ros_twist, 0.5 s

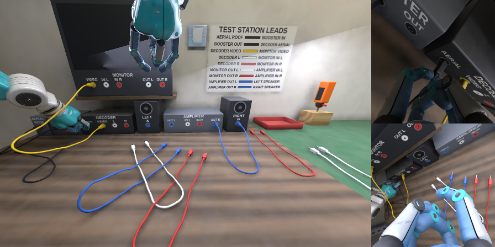R 476 71 1084, 60 26 -76, -69 -30 -65, 0, tips 0 17 97, 15 0 123, 0 -16 70, -15 0 123. L 638 423 863, 64 3 -77, 77 3 64, 0, tips 0 -17 96, 7 0 119, 0 16 70, -6 0 119. Base. Head 0 20. Camera 168 0 1060, 94 0 -34, 0 -100 0

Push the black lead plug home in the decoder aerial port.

right_twist: {linear: {x: -0.001, y: 0.000, z: 0.001}, angular: {x: 0.00, y: 0.00, z: 0.00}}
right_gripper: {position: 0.000}
right_thumb: {thumb_x: 0.000, thumb_y: 0.000, thumb_z: 0.000}
right_index: {index_x: 0.000, index_y: 0.000, index_z: 0.000}
right_middle: {middle_x: 0.000, middle_y: 0.000, middle_z: 0.000}
right_ring: {ring_x: 0.000, ring_y: 0.000, ring_z: 0.000}
left_twist: {linear: {x: 0.016, y: 0.000, z: 0.001}, angular: {x: 0.00, y: 0.00, z: 0.00}}
left_gripper: {position: 0.000}
left_thumb: {thumb_x: 0.000, thumb_y: 0.000, thumb_z: 0.000}
left_index: {index_x: 0.000, index_y: 0.000, index_z: 0.000}
left_middle: {middle_x: 0.000, middle_y: 0.000, middle_z: 0.000}
left_ring: {ring_x: 0.000, ring_y: 0.000, ring_z: 0.000}
cmd_vel: {linear: {x: 0.000, y: 0.000}, angular: {z: 0.000}}
head: {pan: 0.00, tilt: 0.00}
